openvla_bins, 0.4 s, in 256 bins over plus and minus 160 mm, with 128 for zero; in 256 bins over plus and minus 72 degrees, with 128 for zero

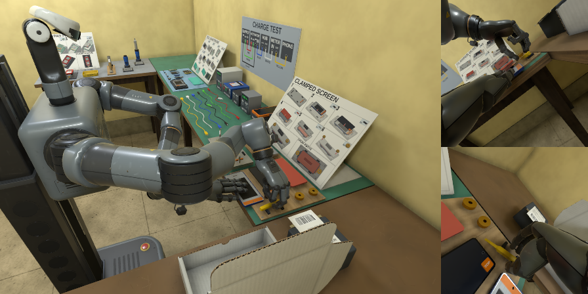R 163 163 775, -10 87 48, 57 45 -69, 26, tips 17 26 123, 25 68 124, 6 69 125, -13 40 67. L 2 201 850, 34 70 63, -87 49 -9, 29, tips 57 -103 74, 33 -143 96, 6 -153 101, -22 -144 98. Base. Camera 1398, 0 -84 -55

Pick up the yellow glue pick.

128 134 132 128 128 128 70 128 128 128 128 128 128 128 128 128 128 128 128 128 128 128 128 128 128 67 128 128 128 128 128 128 128 127 127 128 128 127 128 128 128
